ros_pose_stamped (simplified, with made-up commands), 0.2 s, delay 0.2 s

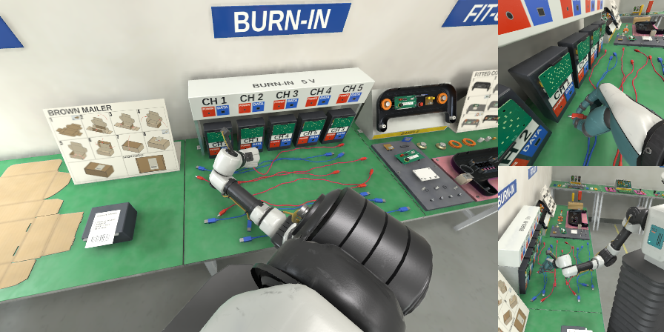R 447 -504 64, 55 -33 -76, -52 -86 0, 2, tips 15 34 124, 17 57 125, 7 45 63, -10 43 56, -22 42 51. Base. Head -49 49. Camera 54 -63 688, 42 -49 -76, -75 -66 2
pose: {position: {x: 0.4471, y: -0.5042, z: 0.0642}, orientation: {x: 0.905, y: -0.253, z: 0.331, w: 0.091}}
gripper: {position: 0.0018}
thumb: {thumb_x: 0.0154, thumb_y: 0.0341, thumb_z: 0.1241}
index: {index_x: 0.0168, index_y: 0.0566, index_z: 0.1254}
middle: {middle_x: 0.0068, middle_y: 0.0453, middle_z: 0.0630}
ring: {ring_x: -0.0099, ring_y: 0.0430, ring_z: 0.0556}
little: {little_x: -0.0220, little_y: 0.0421, little_z: 0.0506}
base: {forward: 0.0000, left: 0.0000, turn_left: 0.000}
head: {pan: -0.851, tilt: 0.848}

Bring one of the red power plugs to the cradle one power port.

pose: {position: {x: 0.4547, y: -0.5253, z: 0.0481}, orientation: {x: 0.890, y: -0.304, z: 0.322, w: 0.112}}
gripper: {position: 0.0000}
thumb: {thumb_x: 0.0163, thumb_y: 0.0409, thumb_z: 0.1227}
index: {index_x: 0.0169, index_y: 0.0505, index_z: 0.1234}
middle: {middle_x: 0.0068, middle_y: 0.0452, middle_z: 0.0634}
ring: {ring_x: -0.0099, ring_y: 0.0430, ring_z: 0.0566}
little: {little_x: -0.0215, little_y: 0.0417, little_z: 0.0511}
base: {forward: 0.0001, left: 0.0001, turn_left: 0.000}
